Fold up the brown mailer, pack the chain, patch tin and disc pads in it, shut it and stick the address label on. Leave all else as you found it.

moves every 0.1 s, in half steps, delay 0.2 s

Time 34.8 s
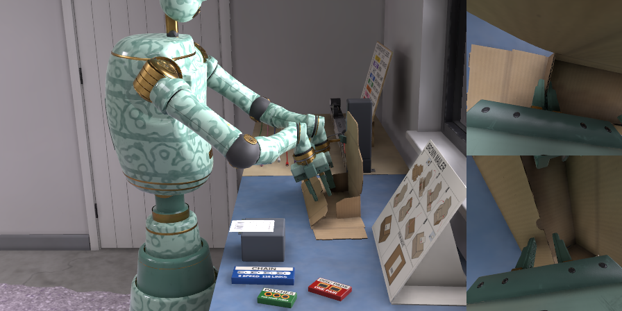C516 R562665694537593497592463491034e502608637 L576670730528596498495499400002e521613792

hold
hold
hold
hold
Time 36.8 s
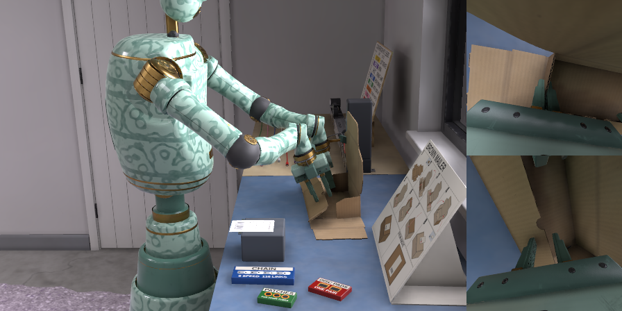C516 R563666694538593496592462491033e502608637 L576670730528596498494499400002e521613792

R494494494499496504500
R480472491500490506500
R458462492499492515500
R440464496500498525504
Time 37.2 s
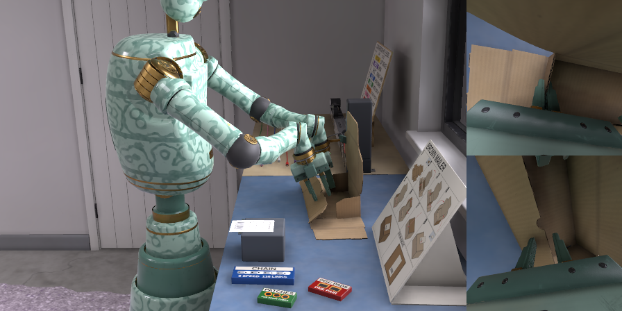C516 R561663694535594498593465495034e501607635 L576670730528596498494499400002e521613792

R433468485505498529500
R433470466509498529507
R434474439515498524500
R434478422518498521504
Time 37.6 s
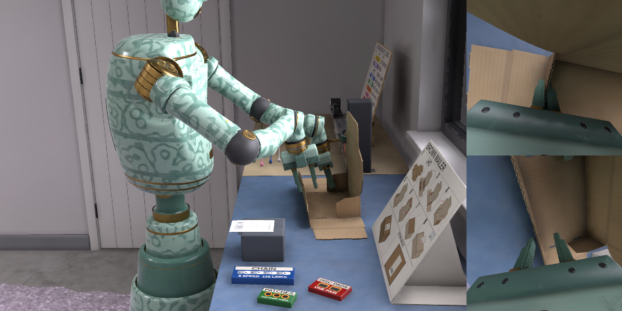C516 R547656690517598502598483496045e500602627 L576670730528596498494499400002e521613792

R433490413517498519500
R436502417514498515500
R452506437509500511500
R470506458506500508500
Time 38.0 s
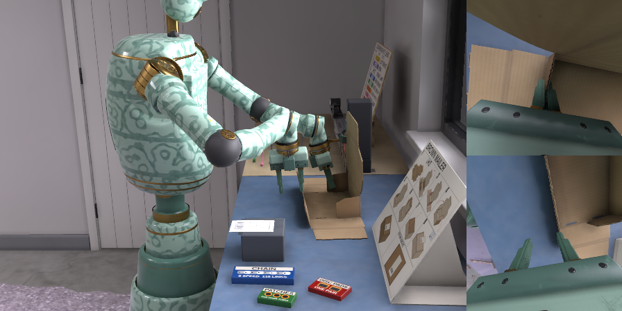C516 R533653672505599514600496496049e484598609 L576670730528596498494499400002e521613792

R486504480
hold
hold
hold
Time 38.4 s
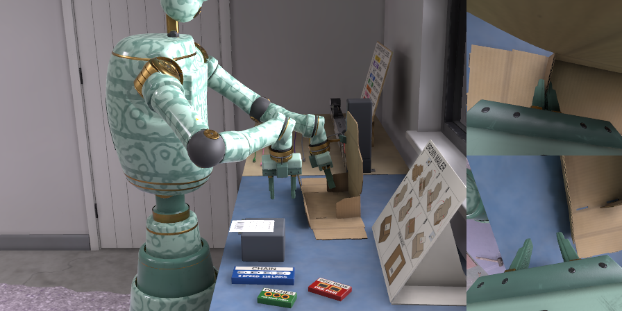C516 R528653667502599517600499495049e479596604 L576670730528596498494499400002e521613792

hold
hold
R500500500
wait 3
R503518499
R504536499500498500500
R511550499500496500500
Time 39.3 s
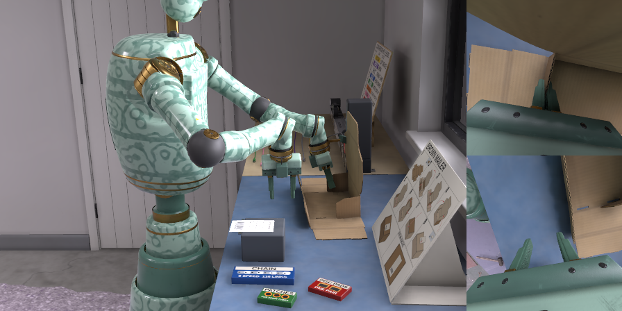C516 R528655667501599517600499495049e479597605 L576670730528596498494499400002e521613792

R519552494500496500507
R533534484
R546510476500498500506
R557496488
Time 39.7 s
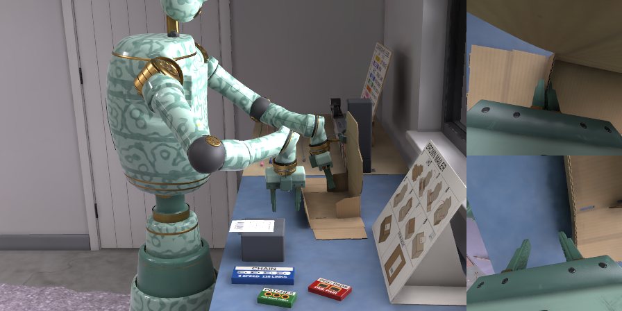C516 R533664665501599517600500498056e479601608 L576670730528596498494499400002e521613792

R562492504500500500504
R555492525
R543492540501500498508 L493524502503502503500
R529496550
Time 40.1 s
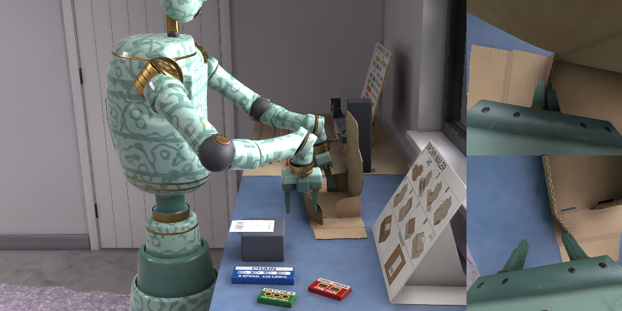C516 R544664665500599517600501499066e487601613 L576670730528596497494499400002e521613793

R517500556498500499487
R508502558
R503502554501500498460
R503504546503500499460
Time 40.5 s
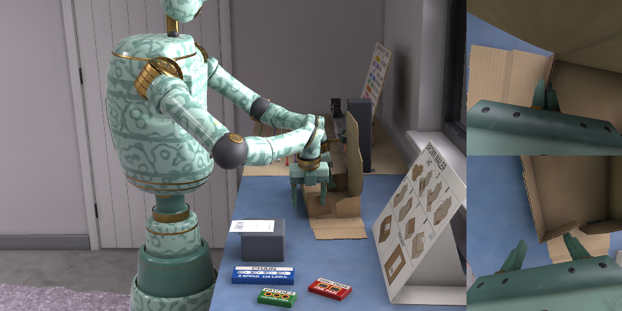C516 R548663677500599516600500499061e494603621 L576670730528596498494500400002e521613792

R505506540502500501476
R506506525
hold
hold
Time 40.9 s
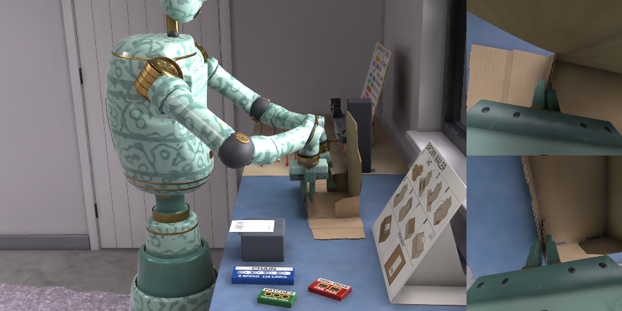C516 R549664684500599516600500498010e497604625 L576670730528596498494500400002e521613793

hold
R511502506502500501523
R521498505502500501540
R524486498
R518470489501504498500
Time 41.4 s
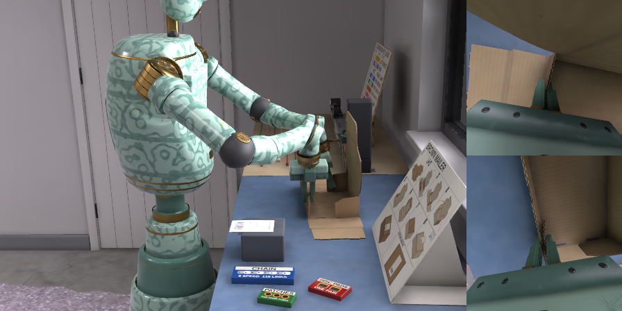C516 R551664685500599517600500498036e499604627 L576670730528596498494500400002e521613793

R512452485499516496497
R506442483500530494500
R503456484502546488500
R503478484501556484500
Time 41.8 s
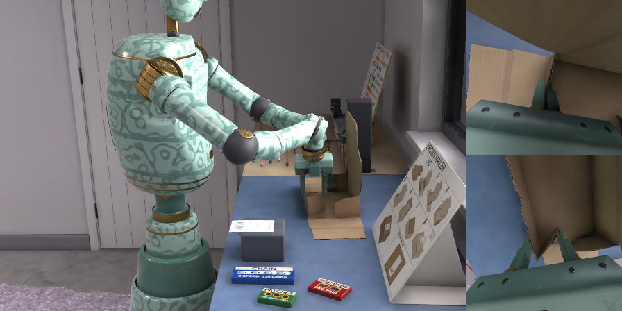C516 R554656683504599516599498489047e499599623 L576670730528596498494499400002e521613792

R505490485506560483500
R509496486511558480500
R508500488515558480500
R510500489520556479497
